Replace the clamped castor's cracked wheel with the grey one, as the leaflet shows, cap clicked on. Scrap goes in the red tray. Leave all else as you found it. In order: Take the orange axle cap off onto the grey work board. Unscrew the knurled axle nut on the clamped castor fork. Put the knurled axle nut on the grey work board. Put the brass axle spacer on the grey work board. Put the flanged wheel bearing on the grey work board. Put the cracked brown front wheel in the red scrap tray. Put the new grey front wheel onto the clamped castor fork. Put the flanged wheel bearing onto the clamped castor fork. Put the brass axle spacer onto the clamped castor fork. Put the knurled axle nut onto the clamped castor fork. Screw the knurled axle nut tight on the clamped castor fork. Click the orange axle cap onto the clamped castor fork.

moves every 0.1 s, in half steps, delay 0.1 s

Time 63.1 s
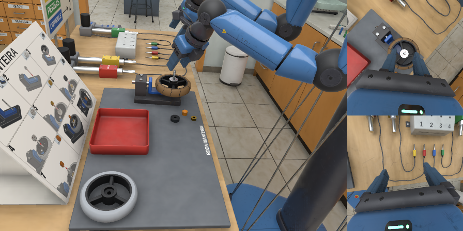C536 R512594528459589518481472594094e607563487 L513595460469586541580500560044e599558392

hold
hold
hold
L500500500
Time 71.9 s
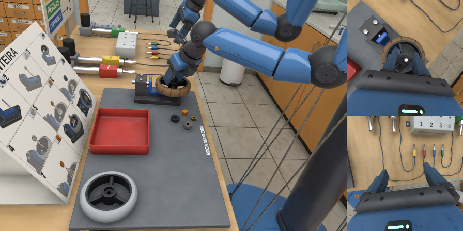C536 R512594528459589518481472594094e607563487 L512610462470586542581499559035e597557394

hold
hold
hold
hold
L500480500
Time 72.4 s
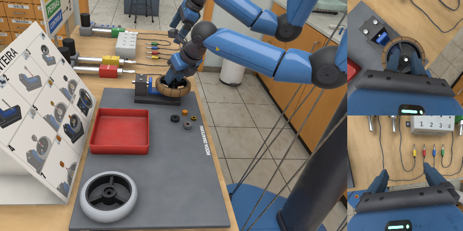C536 R513594528459589518481472594094e607563487 L512610462469585542581499559033e597557394

L500458500
L500440500
L500430500
L500424500
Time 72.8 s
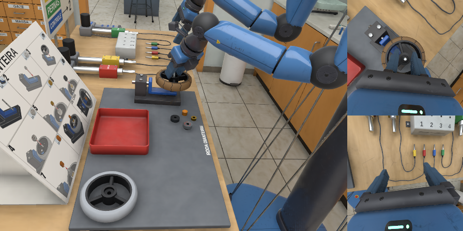C536 R512594528459589518481472594094e607563487 L512603461469585542581500559033e598557394

L497430495
L476448466500494498500
L455468432498486498500
L442484412498482498500
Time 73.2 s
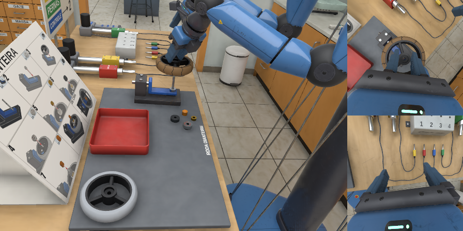C536 R512594528459589518481472594094e607563487 L510589458469586541579500561033e595556394

L439492407500482500500
L439496407500482500500
L441498406498482500500
L441504408498482500500
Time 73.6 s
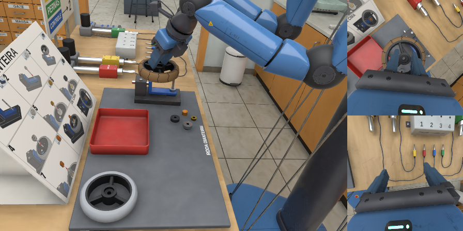C536 R512594528459589518481472594094e607563487 L497586438465586536571499571033e590555389

L441510408500482500500
L442522410500480502500
L445538416500480502500
L456560428500482502500
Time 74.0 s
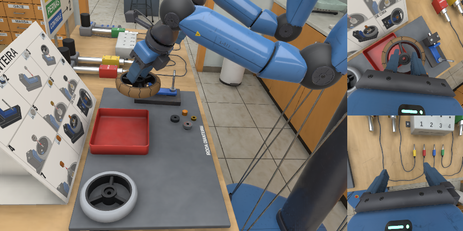C536 R512594528459589518481472594094e607563487 L484589418460586531560499580033e584553384

L466574446500484502500
L483572469498486502500
L493554487498488502500
L500528498
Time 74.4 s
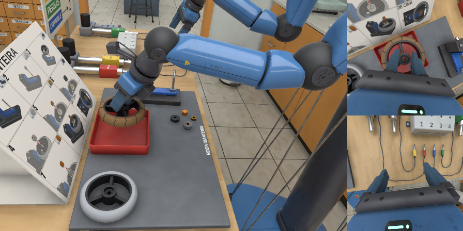C536 R512594527459589518481472594094e607563487 L476604406455586526549499587033e581552381

L502508502
hold
hold
L500516502
